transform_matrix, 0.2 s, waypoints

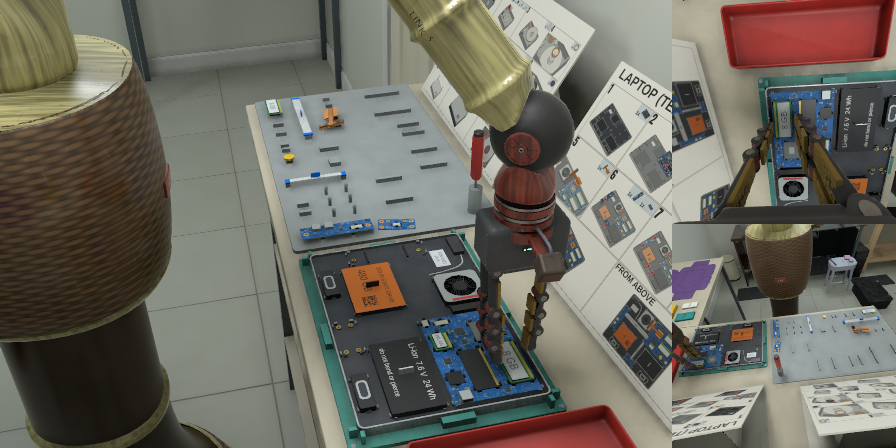R 635 -355 907, 1 0 -100, -100 -8 -1, 34. Camera 384 -1005 1539, 6 82 -56, 99 -10 -5
matrix: 0.082 -0.997 0.012 0.635 -0.997 -0.082 -0.002 -0.355 0.003 -0.012 -1.000 0.907; gripper: 0.034

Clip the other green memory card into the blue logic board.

matrix: -0.022 -1.000 0.011 0.619 -1.000 0.022 -0.002 -0.307 0.002 -0.011 -1.000 0.925; gripper: 0.038
